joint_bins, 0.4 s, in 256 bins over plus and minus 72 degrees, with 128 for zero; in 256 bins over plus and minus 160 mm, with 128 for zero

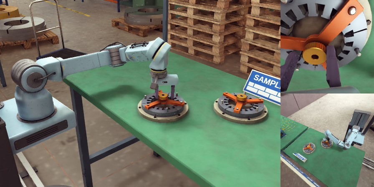R joints 2 93 -109 100 35 140 157, 435 -359 66, 0 0 -100, -73 69 0, 52. Torso joints 499. Base. Camera -343 -1117 636, 59 66 -46, 74 -68 -2

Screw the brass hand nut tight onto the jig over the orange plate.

127 116 126 129 115 128 123 185 128 128 128 128
